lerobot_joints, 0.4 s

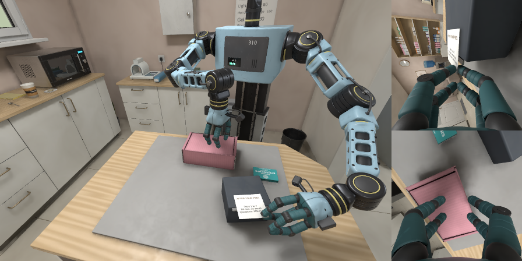R joints 69 2 -72 76 65 -101 71, 467 54 1031, 0 0 -100, 100 -4 0, 39, tips 19 -28 131, 19 28 131, -19 28 131, -19 -28 131. L joints 46 44 -52 47 143 -51 -96, 655 297 985, 60 -73 -34, -22 26 -94, 0, tips 18 6 132, 19 -8 132, -19 -6 131, -19 8 131. Torso joints 808. Base. Camera 951 289 1420, -69 -47 -54, -54 84 -4
{"right_j1.pos": 69.1, "right_j2.pos": 2.0, "right_j3.pos": -71.6, "right_j4.pos": 76.5, "right_j5.pos": 65.0, "right_j6.pos": -100.9, "right_j7.pos": 70.9, "right_grip.pos": 35, "right_thumb_x.pos": 18.6, "right_thumb_y.pos": -27.6, "right_thumb_z.pos": 131.4, "right_index_x.pos": 18.6, "right_index_y.pos": 27.5, "right_index_z.pos": 130.9, "right_middle_x.pos": -18.6, "right_middle_y.pos": 28.0, "right_middle_z.pos": 131.1, "right_ring_x.pos": -18.6, "right_ring_y.pos": -28.2, "right_ring_z.pos": 131.4, "left_j1.pos": 46.4, "left_j2.pos": 44.2, "left_j3.pos": -52.3, "left_j4.pos": 46.8, "left_j5.pos": 142.9, "left_j6.pos": -51.4, "left_j7.pos": -96.5, "left_grip.pos": 0, "left_thumb_x.pos": 18.4, "left_thumb_y.pos": 6.4, "left_thumb_z.pos": 131.6, "left_index_x.pos": 18.6, "left_index_y.pos": -8.3, "left_index_z.pos": 131.6, "left_middle_x.pos": -18.6, "left_middle_y.pos": -5.7, "left_middle_z.pos": 131.4, "left_ring_x.pos": -18.6, "left_ring_y.pos": 7.6, "left_ring_z.pos": 131.2, "t1.pos": 807.6, "forward.pos": 0.0, "left.pos": 0.0, "turn_left.pos": 0.0}

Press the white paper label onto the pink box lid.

{"right_j1.pos": 69.1, "right_j2.pos": 2.0, "right_j3.pos": -71.6, "right_j4.pos": 76.5, "right_j5.pos": 65.0, "right_j6.pos": -100.9, "right_j7.pos": 70.9, "right_grip.pos": 35, "right_thumb_x.pos": 18.6, "right_thumb_y.pos": -27.6, "right_thumb_z.pos": 131.4, "right_index_x.pos": 18.6, "right_index_y.pos": 27.2, "right_index_z.pos": 131.0, "right_middle_x.pos": -18.6, "right_middle_y.pos": 28.4, "right_middle_z.pos": 131.0, "right_ring_x.pos": -18.6, "right_ring_y.pos": -28.0, "right_ring_z.pos": 131.3, "left_j1.pos": 46.4, "left_j2.pos": 44.2, "left_j3.pos": -52.3, "left_j4.pos": 46.8, "left_j5.pos": 142.9, "left_j6.pos": -51.4, "left_j7.pos": -96.4, "left_grip.pos": 0, "left_thumb_x.pos": 18.4, "left_thumb_y.pos": -9.9, "left_thumb_z.pos": 122.2, "left_index_x.pos": 18.6, "left_index_y.pos": 18.2, "left_index_z.pos": 116.4, "left_middle_x.pos": -18.6, "left_middle_y.pos": 17.8, "left_middle_z.pos": 116.1, "left_ring_x.pos": -18.6, "left_ring_y.pos": -16.9, "left_ring_z.pos": 116.9, "t1.pos": 807.6, "forward.pos": 0.0, "left.pos": -0.2, "turn_left.pos": 0.0}
